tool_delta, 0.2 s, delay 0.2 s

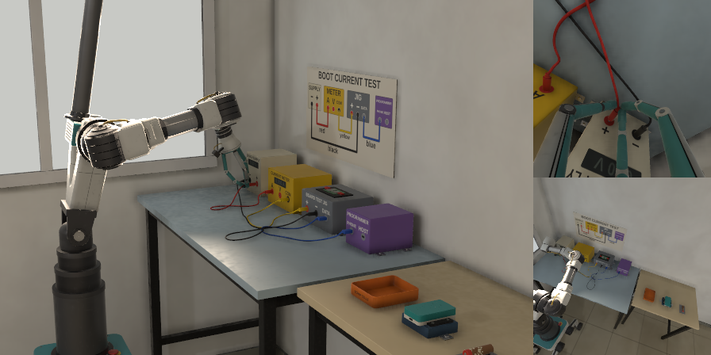R -82 646 2722, 34 93 16, -43 0 90, 4, tips 0 -16 200, 6 1 202, -3 2 202. Base. Camera 695, 0 22 97, 100 0 0

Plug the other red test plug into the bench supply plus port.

R491501501500500500496t500509499i493498498m505497498
